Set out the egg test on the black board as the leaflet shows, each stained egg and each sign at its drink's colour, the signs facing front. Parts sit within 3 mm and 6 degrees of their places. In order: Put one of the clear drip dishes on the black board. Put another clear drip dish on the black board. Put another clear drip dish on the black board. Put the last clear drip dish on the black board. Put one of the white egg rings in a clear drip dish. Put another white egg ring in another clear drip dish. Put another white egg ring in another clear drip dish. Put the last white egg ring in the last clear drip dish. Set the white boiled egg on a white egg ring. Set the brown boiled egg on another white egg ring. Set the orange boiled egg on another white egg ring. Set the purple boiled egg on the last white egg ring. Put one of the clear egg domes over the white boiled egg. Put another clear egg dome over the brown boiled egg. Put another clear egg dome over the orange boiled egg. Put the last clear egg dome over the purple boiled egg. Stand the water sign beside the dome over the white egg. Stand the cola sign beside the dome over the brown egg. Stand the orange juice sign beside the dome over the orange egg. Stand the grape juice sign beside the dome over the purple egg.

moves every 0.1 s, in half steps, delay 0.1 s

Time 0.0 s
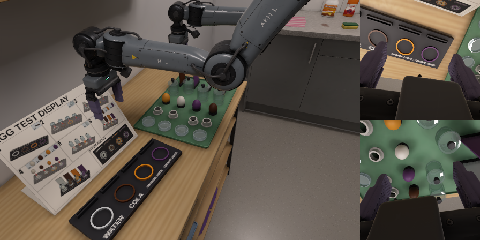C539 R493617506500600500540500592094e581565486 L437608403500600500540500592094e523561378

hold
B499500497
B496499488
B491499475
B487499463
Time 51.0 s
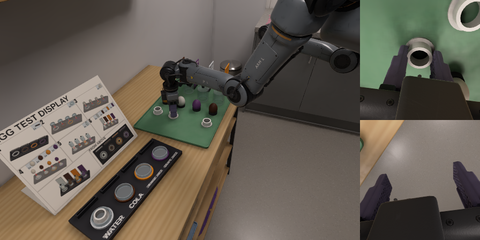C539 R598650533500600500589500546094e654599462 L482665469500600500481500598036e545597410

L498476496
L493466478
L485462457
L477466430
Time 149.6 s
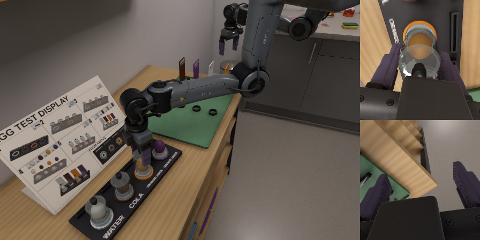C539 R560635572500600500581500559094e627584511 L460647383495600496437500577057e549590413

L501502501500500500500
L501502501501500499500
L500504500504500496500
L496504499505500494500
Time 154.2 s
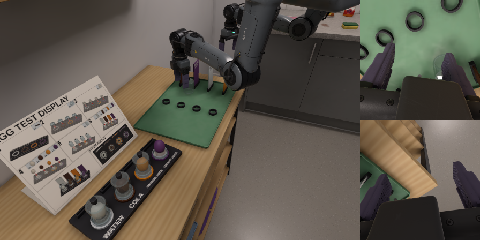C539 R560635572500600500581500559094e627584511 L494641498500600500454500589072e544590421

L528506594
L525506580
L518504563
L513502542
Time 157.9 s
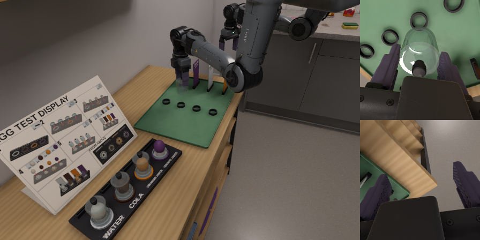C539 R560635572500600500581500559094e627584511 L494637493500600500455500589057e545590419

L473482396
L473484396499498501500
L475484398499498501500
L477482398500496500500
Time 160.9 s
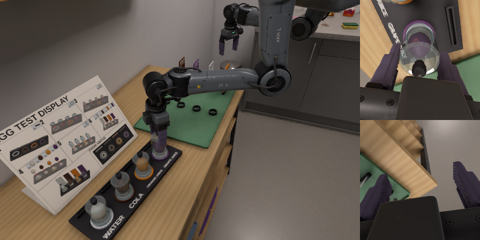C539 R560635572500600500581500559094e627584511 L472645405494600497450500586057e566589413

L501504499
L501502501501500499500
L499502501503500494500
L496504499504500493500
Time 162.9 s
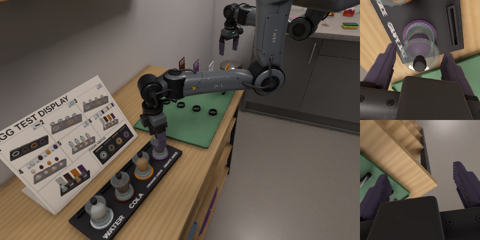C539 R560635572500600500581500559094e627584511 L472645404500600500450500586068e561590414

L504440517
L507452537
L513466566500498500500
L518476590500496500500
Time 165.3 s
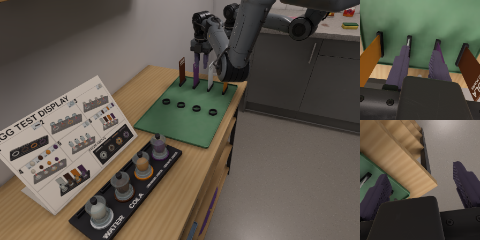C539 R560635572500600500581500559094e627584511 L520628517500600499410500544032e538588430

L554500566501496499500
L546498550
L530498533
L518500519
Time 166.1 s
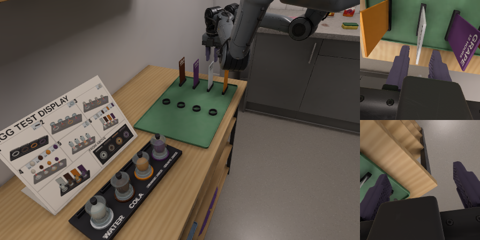C539 R560635572500600500581500559094e627584511 L533628531500600500409500541032e542585444

L500526497
L501544499
L500556500
L500556500500498500500
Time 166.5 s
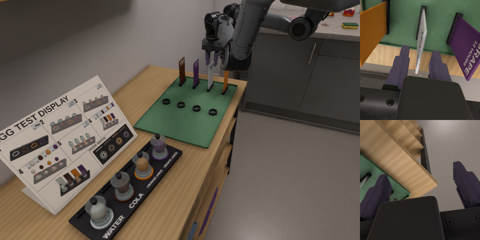C539 R560635572500600500581500559094e627584511 L533636531500600500409500541032e544585444

L500546500
L500530500
L501516499500500500468
L500508500
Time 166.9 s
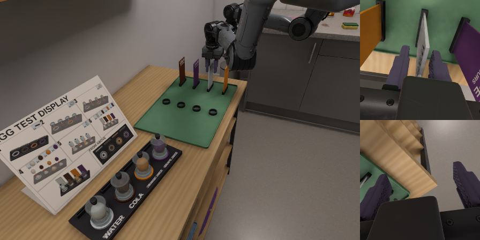C539 R560635572500600500581500559094e627584511 L533644531500600500408500540032e548585444

L500504500
hold
hold
hold
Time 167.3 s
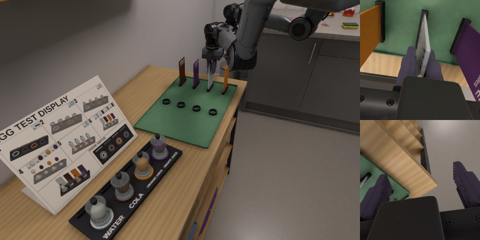C539 R560635572500600500581500559094e627584511 L533645531500600500408501540015e548585444

hold
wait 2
L500488500
L500474500
L495458493
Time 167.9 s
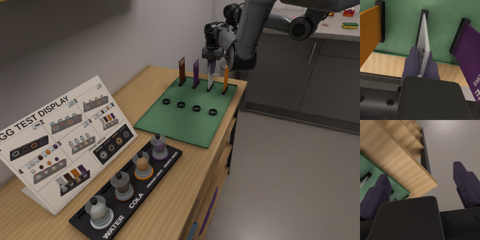C539 R560635572500600500581500559094e627584511 L533644531500600500408500540008e548585444

L489450482
L474454457
L459466432
L447476416e483514424
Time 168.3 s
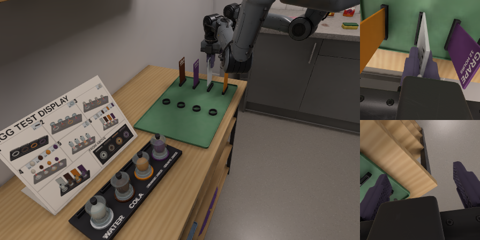C539 R560635572500600500581500559094e627584511 L530634527500600500408500540008e543587439

L444484410
L444490408
L442494406499502501500
L442496406
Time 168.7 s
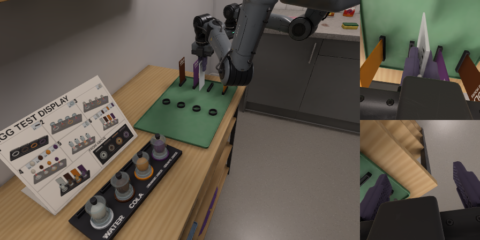C539 R560635572500600500581500559094e627584511 L518630507500600500408500540008e540589422

L444496408497502500500
L444498408496502502500
L442498409497502503500
L442498406499504501500
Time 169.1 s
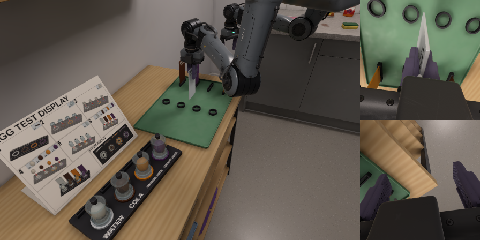C539 R560635572500600500581500559094e627584511 L505629487500600499409500542008e542589408

L444498408
L444500408497502500500
L441498408496502502500
L441498408497502503500
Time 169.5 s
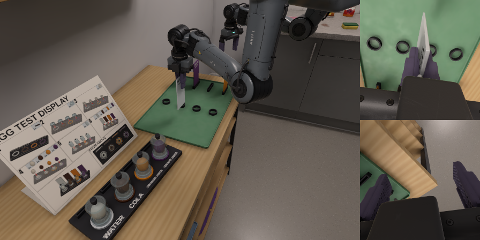C539 R560635572500600500581500559094e627584511 L492629466499600498410500544008e547588399

L444498408499504501500
L444498408497504500500
L442498409496502502500
L442498409497502503500
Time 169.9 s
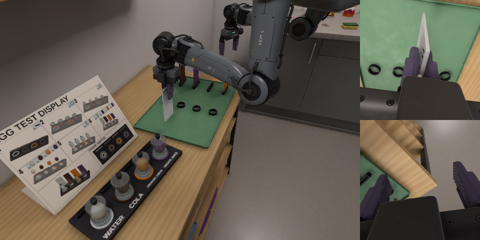C539 R560635572500600500581500559094e627584511 L479628445499600497411500546008e552588397

L442500409499504501500
L442498409497504500500
L441498408496502502500
L441498408497502503500
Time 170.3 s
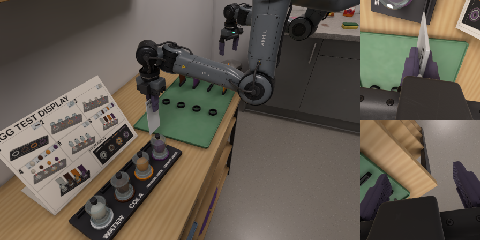C539 R560635572500600500581500559094e627584511 L466628425498600496412500548008e550589400

L441498408499502501500
L441496408497502500500
L441496408496504502500
L441498408
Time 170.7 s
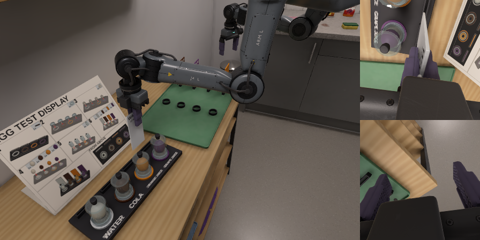C539 R560635572500600500581500559094e627584511 L453627404497600494413500549008e542589402

L442498409499502501500
L442498409499502501500
L441500408
L441504408499502501500
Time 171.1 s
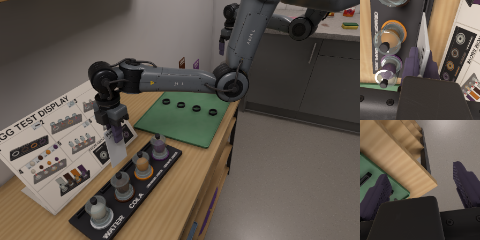C539 R560635572500600500581500559094e627584511 L440627384496600493414500551008e529586402

L441506408
L444510410
L447516416
L456524432
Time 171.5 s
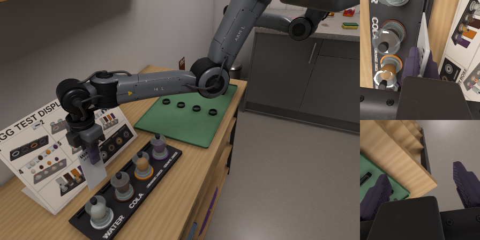C539 R560635572500600500581500559094e627584511 L428629363496600493415500552008e514579398

L468530452
L483530477
L494524495
L499514501
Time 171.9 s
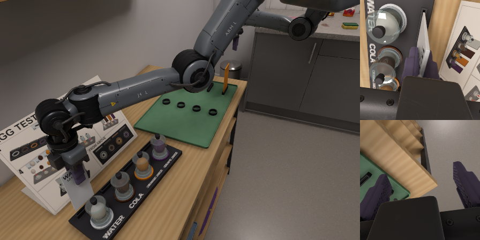C539 R560635572500600500581500559094e627584511 L420634352496600493415500552008e504572395

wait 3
L500500500
hold
hold
L501504499
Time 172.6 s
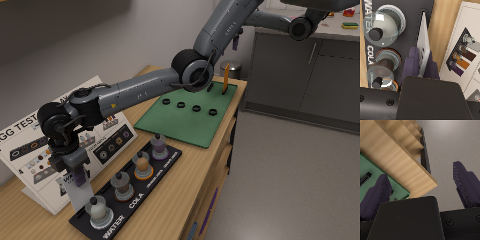C539 R560635572500600500581500559094e627584511 L420636352496600493415500552008e504572395

L503508497
L501508499
hold
L497502503
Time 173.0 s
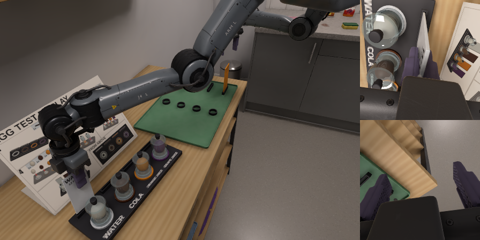C539 R560635572500600500581500559094e627584511 L421637352496600493415500552008e504572395

L497504503
hold
L501500501
L503502500
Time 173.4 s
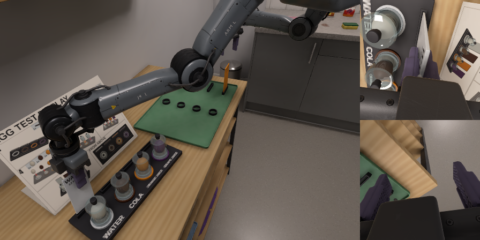C539 R560635572500600500581500559094e627584511 L420638352496600493415500552008e503572395

L503504500
L498504496506500497500
L495504493510500493500
L497504494507500495500
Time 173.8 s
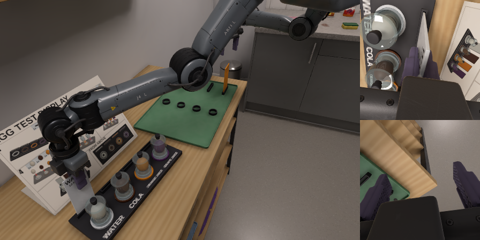C539 R560635572500600500581500559094e627584511 L420639352497600496415500552008e503571394

hold
hold
hold
L497504497503500497500
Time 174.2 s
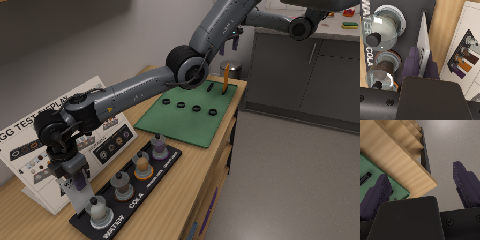C539 R560635572500600500581500559094e627584511 L420639351498600497415500552008e500569393

L495510493506500497500
L497510494504504498500
L499506499501506499510
L500504500500504500507
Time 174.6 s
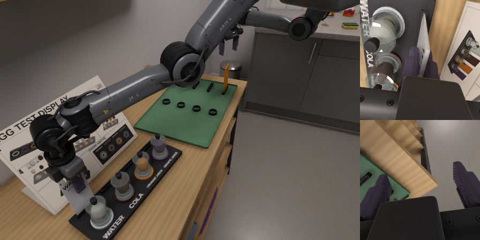C539 R560635572500600500581500559094e627584511 L419641350500600500416500554008e497566392

hold
hold
hold
hold
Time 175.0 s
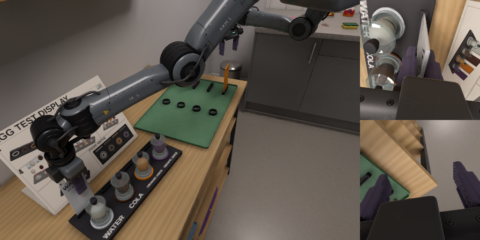C539 R560635572500600500581500559094e627584511 L419641350500600500416500555015e497566392

hold
hold
hold
hold
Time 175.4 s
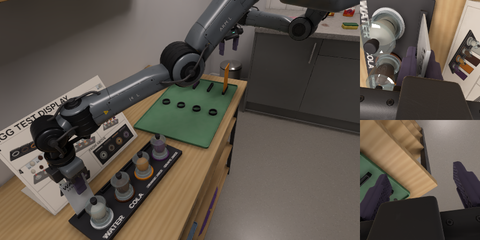C539 R560635572500600500581500559094e627584511 L419641350500600500416500555015e497566392

hold
hold
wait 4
L500488500500500500517
L500470500
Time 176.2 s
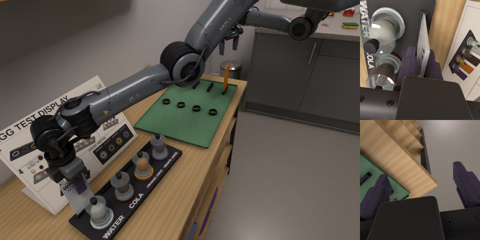C539 R560635572500600500581500559094e627584511 L419641350500600500416500555015e497566392

L500446500
L500430503
L499428507500502500500
L498438517500504500500
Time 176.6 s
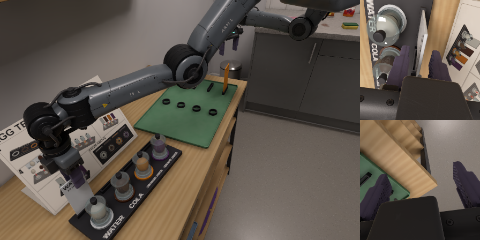C539 R560635572500600500581500559094e627584511 L419630351499600500416500555032e500568392

L496454545497510503500
L495468577496516507500
L494484604495526514500
L494492616491536522500
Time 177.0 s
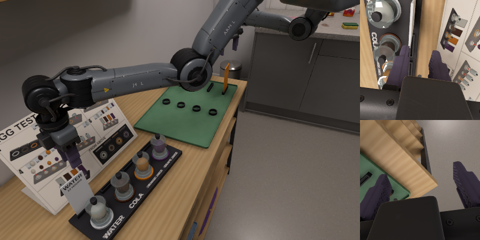C539 R560635572500600500581500559094e627584511 L419619360496600498421498561032e504572396

L495498623490542526500
L498502623491546524500
L504506623491548516500
L507506623492550509500
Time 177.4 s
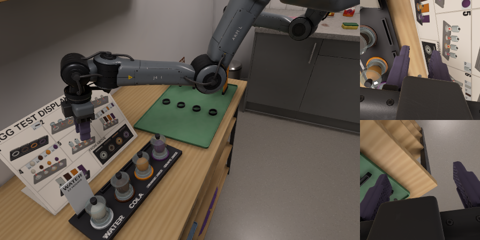C539 R560635572500600500581500559094e627584511 L418618383480598495440492579032e517582408

L511506621493552505500
L516506621494554500500
L520508617493554499500
L522508612493554499500
